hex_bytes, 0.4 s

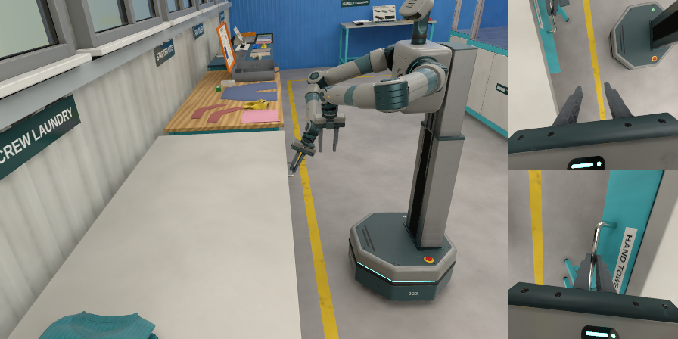R 159 929 1797, -43 90 1, -90 -43 4, 12. L 286 671 1474, 1 99 14, 100 0 -5, 50. Base. Camera 1632, -3 46 89, 100 6 0

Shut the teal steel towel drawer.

7FF7FF7F67F97FB807F018008008008008008009BD800800800
